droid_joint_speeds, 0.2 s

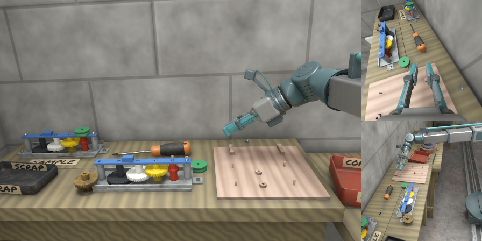R joints -14 88 154 154 53 -66 109, 838 371 82, 19 80 -57, 96 -27 -6, 19. Torso joints 634. Base. Camera 104 440 381, 93 8 -35, 7 -100 -5

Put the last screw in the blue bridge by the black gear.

[0.02, 0.00, -0.026, -0.025, -0.53, 0.75, 0.83, 0.80, 0.000, 0.000, 0.000, 0.00]
